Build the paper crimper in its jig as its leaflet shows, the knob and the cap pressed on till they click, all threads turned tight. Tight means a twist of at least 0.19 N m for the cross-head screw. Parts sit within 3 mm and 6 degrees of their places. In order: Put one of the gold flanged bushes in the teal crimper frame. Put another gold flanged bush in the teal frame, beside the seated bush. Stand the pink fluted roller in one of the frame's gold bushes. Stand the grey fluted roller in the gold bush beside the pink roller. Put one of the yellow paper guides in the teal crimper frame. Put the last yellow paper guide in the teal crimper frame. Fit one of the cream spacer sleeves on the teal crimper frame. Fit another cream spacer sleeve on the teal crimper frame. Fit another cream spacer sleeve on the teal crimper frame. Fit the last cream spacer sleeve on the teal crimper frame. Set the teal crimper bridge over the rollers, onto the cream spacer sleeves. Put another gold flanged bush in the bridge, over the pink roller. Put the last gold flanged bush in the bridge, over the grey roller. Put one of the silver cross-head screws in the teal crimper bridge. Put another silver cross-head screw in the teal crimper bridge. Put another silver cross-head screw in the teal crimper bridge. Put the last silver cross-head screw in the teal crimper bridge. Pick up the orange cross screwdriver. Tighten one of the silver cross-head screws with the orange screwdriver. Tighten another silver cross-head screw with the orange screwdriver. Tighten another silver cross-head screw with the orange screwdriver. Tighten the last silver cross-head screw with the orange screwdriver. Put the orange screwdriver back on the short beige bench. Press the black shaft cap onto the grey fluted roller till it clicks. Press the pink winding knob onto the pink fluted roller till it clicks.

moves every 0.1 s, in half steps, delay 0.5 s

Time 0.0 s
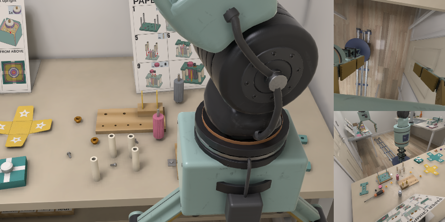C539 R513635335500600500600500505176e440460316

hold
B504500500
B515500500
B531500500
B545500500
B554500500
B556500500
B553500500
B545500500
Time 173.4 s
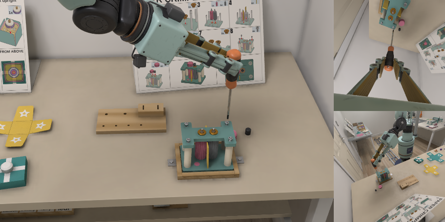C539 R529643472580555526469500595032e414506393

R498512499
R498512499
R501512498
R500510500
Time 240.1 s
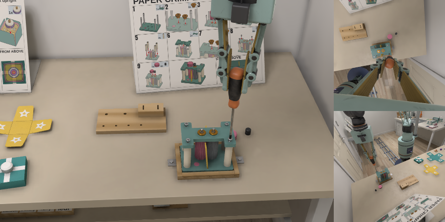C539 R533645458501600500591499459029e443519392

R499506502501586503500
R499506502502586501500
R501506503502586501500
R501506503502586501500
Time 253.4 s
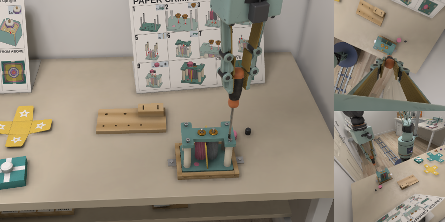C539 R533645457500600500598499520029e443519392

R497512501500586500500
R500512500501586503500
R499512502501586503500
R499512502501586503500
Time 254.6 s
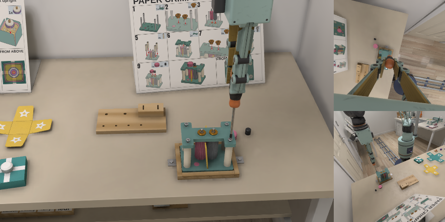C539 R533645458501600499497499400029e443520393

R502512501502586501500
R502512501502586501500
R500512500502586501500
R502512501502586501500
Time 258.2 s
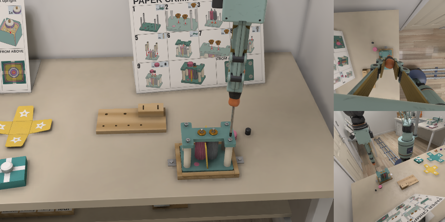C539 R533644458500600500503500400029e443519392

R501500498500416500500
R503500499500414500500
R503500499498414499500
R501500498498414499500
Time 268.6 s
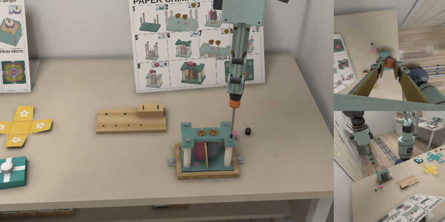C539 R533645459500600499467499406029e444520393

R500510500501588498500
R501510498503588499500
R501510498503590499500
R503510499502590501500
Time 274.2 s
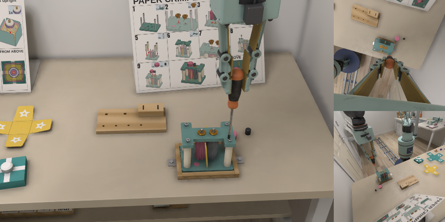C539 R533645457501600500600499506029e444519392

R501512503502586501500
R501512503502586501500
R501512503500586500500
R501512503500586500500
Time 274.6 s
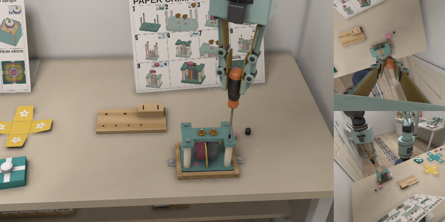C539 R533646458501600499585499448029e443519393

R501512503500586500500
R501512503500588500500
R502512504500588500500
R503512502500586500500
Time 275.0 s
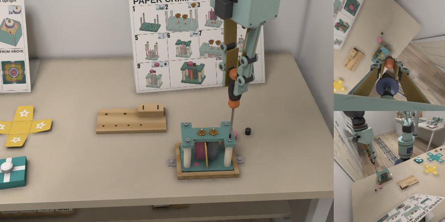C539 R533646458500600500541500409029e444520393

R502512501501586498500
R502512501501586498500
R502510501500586500500
R502510501500586500500
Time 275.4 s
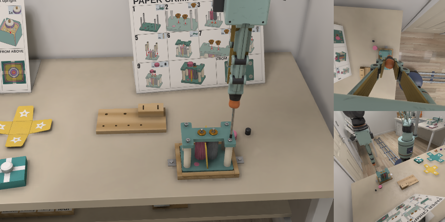C539 R533646459500600499481499402029e444520393

R503510499500588500500
R501512498500588500500
R503512499500590500500
R501512498500590500500
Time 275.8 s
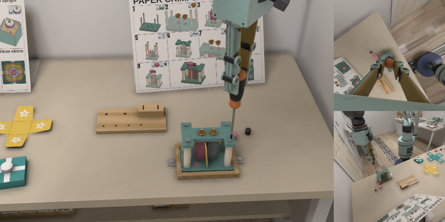C539 R533646459501600500429500429029e444520393

R501512498500590500500
R501512498500590500500
R501512498500590500500
R499512497500574500500
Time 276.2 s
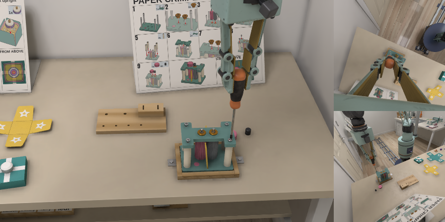C539 R534646459500600500401500483029e445521393

R499512497500540500500
hold
hold
R502504501
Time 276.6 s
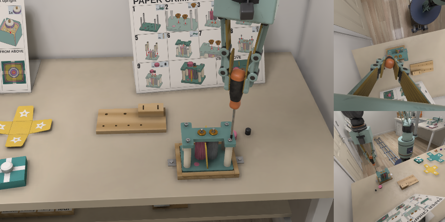C539 R534646459500600500411500545029e445521393

R502500501500496500500
R501498503500466500500
R499498502501436498500
R499498502500418500500
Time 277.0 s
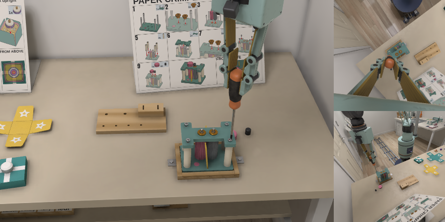C539 R534646458500600500424500565029e445520393

R497498501500416500500
R496500502500414500500
R496500502500414500500
R499500502500414500500
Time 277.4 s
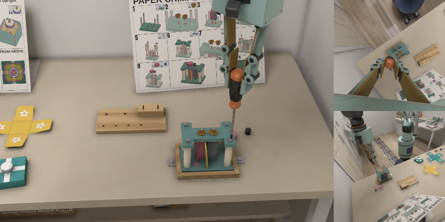C539 R534646459500600500415500553029e445521393

R497500501499416502500
R497500501499416502500
R497500501500416500500
R497498498500416500500
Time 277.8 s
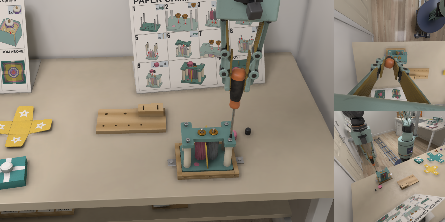C539 R534646459501600500400501494029e444520393

R497498498500414500500
R498500499500414500500
R498500499500414500500
R499500497500416500500
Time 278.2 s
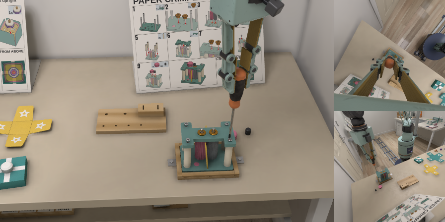C539 R533646459500600500422500438029e444520393

R499500497500416500500
R499500497500414500500
R499500497500414500500
R499500497500414500500
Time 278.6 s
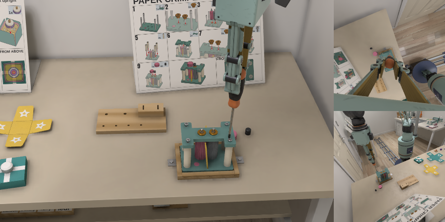C539 R533646459500600500472500404029e444520393

R499500497500416500500
R499500497498416499500
R502498497498416499500
R501500498500414500500
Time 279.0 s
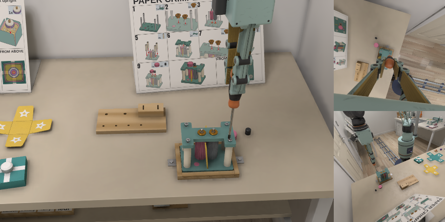C539 R533645458500600500533500405029e443519392

R501500498499414502500
R501500498500414500500
R504500498500416500500
R504500498500414500500
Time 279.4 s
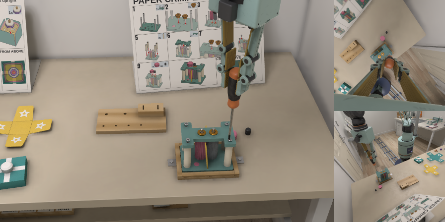C539 R533645458501600500581500441029e443519392

R503500499500414500500
R503500499500416500500
R503502499500424500500
R503508499500440500500
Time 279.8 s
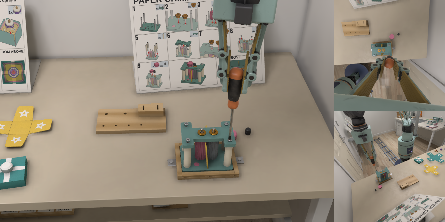C539 R533646457500600500600500499029e444520392

R500512500500472500500
R499512502500524500500
R499512502500566500500
R497512501500584500500
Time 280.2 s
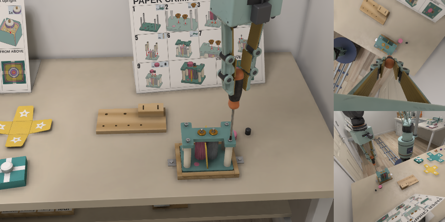C539 R534646457500600500583500556029e444520392

R497512501500586500500
R497512501500586500500
R496512502500586500500
R496512502502586501500
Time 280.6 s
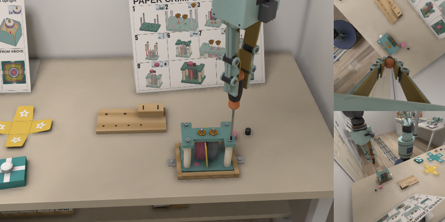C539 R534646457500600500579500561029e444520392

R496512502502586501500
R499512502501586503500
R498512503501586503500
R499512502501586503500
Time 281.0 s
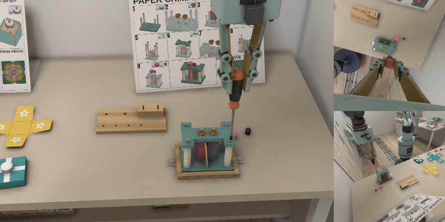C539 R533646457501600499600499505029e443519392

R499512502502586501500
R499514502502586501500
R498514503501588503500
R500514504501588503500
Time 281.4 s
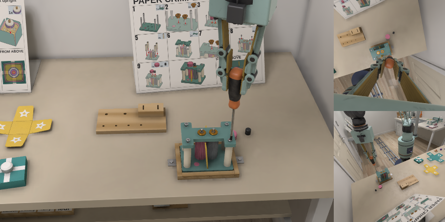C539 R533646458501600500585499448029e443519392

R501510503502586501500
R501508503502586501500
R501508503502586501500
R501508503502586501500
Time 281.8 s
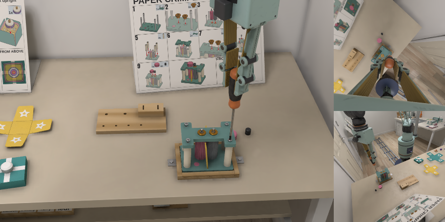C539 R533646458501600500541499409029e444520393

R501510503502586501500
R501508503502586501500
R503508502502586501500
R502508501502586501500
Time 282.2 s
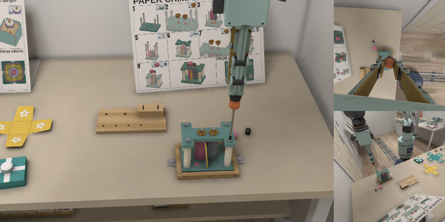C539 R533646459501600500481500402029e444520393

R502508501502588501500
R502508501503590499500
R502508501503590499500
R503508499503588499500
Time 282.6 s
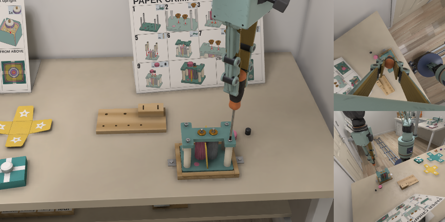C539 R533647459501600499429500430029e444521394

R503508499502590501500
R501508498501590498500
R501508498501590498500
R499508497501572498500
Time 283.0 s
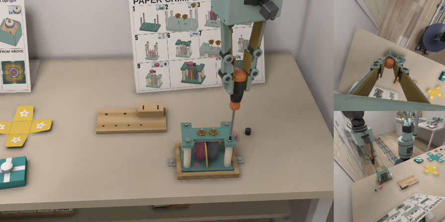C539 R534647459500600499401500484029e445521394

R501508498502540501500
R500508500500514500500
hold
hold
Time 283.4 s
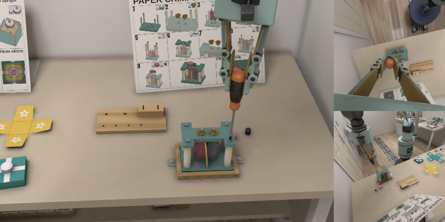C539 R534647458500600499411500545029e445521393

hold
R500504500
R500500500500494500500
R502498501500464500500
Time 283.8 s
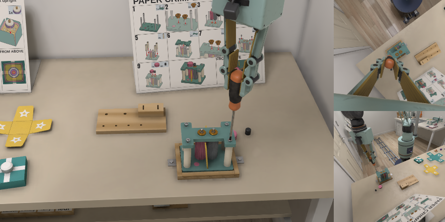C539 R534647458500600500425500566029e445521393

R501498503500434500500
R499498502500418500500
R499500502501414498500
R497500501501412498500
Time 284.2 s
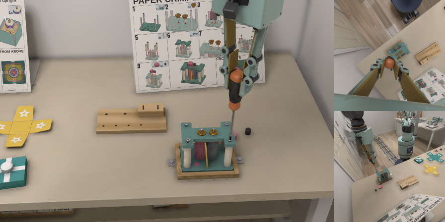C539 R534647458500600500425500566029e445521393

R499500502500414500500
R498500503500414500500
R499500502500414500500
R497500501501414498500
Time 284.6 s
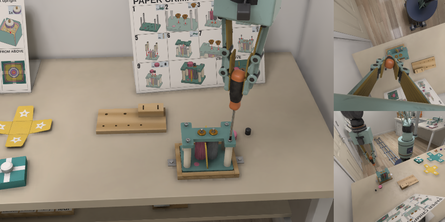C539 R534646459500600499403500525029e445521393

R497500501501414498500
R497500501501412498500
R497500501500412500500
R498500499500412500500
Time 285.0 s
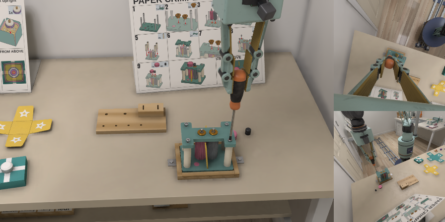C539 R534646459500600500407500463029e445521393

R498500499500412500500
R498500499500414500500
R498500499500414500500
R498500499500414500500
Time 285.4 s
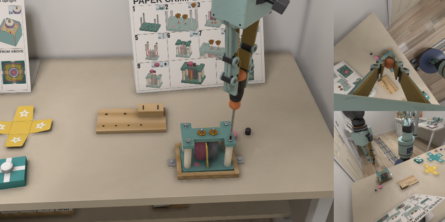C539 R533646459500600500446500416029e444520393

R499500497500414500500
R499500497500414500500
R499506497500428500500
R498512499500450500500
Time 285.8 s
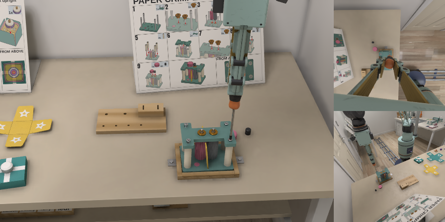C539 R533646459500600500505500400029e444520393

R500514500499482502500
R500514500499512502500
R500514500500530500500
R499514502500534500500
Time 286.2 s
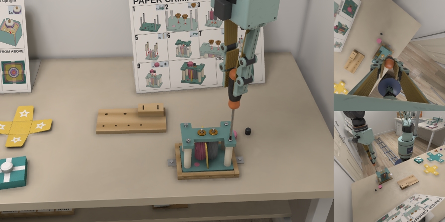C539 R533646458500600500562500422029e444520392

R499514502499534502500
R501514503499534502500
R500514500502534501500
R500514500502534501500
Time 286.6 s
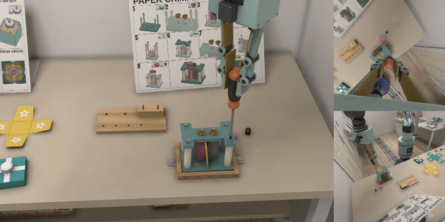C539 R533646458501600500568500427029e444520393

R500514500502536501500
R499514502500536500500
R501514503500534500500
R501514503499534502500
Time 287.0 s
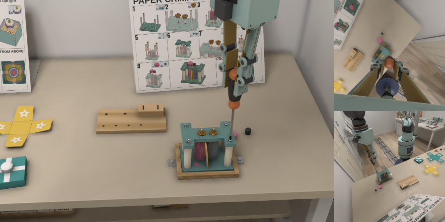C539 R533646458501600500549499413029e444520393

R502514501502534501500
R500514500502534501500
R500514500502534501500
R501514503500534500500
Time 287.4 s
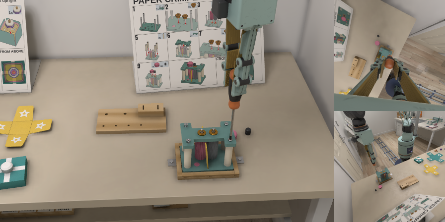C539 R533646459501600500527500404029e444520393

R500514500500524500500
hold
hold
hold
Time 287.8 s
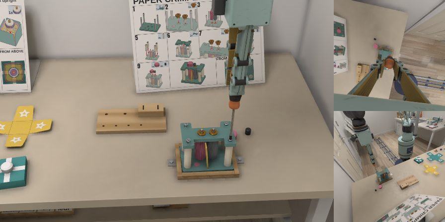C539 R533646459501600500505500400029e444520393

R502512501500516500500
R503512502500528500500
R504512500500534500500
R503512499500534500500
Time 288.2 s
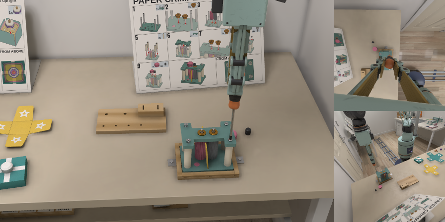C539 R533647459501600500492500400029e444520393

R501512498500534500500
R500512500500534500500
R502512501500536500500
R502512501500534500500
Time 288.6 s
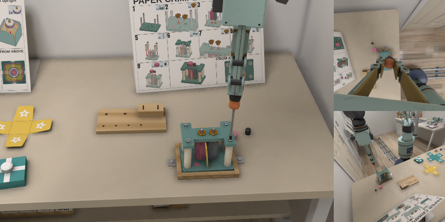C539 R533647459500600500480500402029e445521393

R503512499500522500500
R500512500
hold
R500512500
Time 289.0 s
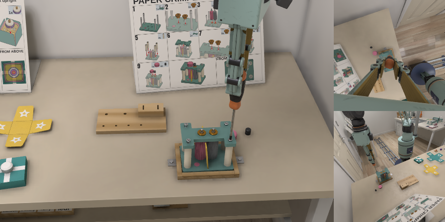C539 R533647459500600500458500409029e445521393

R500512500500504500500
R503512499500514500500
R502512501500526500500
R502512501500534500500
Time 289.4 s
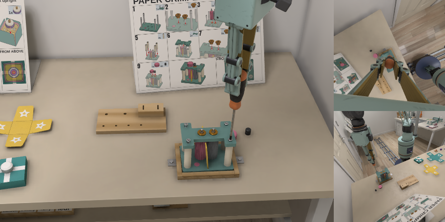C539 R534647459500600500447500415029e445521393

R500512500500536500500
R501512498500536500500
R501512498500536500500
R503512499500536500500
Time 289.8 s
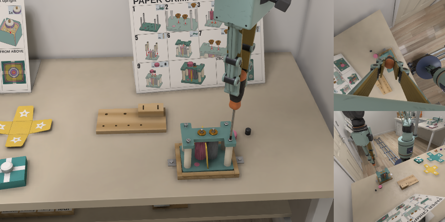C539 R534647459500600500442500418029e445521393

R500512500500534500500
R500512500500522500500
R500512500
hold
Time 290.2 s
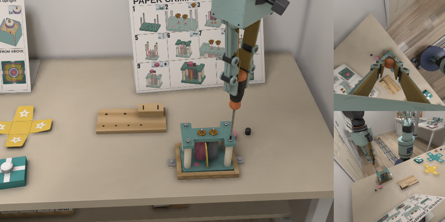C539 R534647459500600500425500434029e445521393

hold
R500512500500516500500
R502512501500530500500
R503512499500536500500
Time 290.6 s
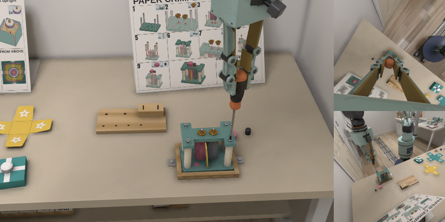C539 R534647459500600500415500448029e445521393

R503512499500534500500
R501512498500534500500
R501512498500536500500
R501512498500536500500
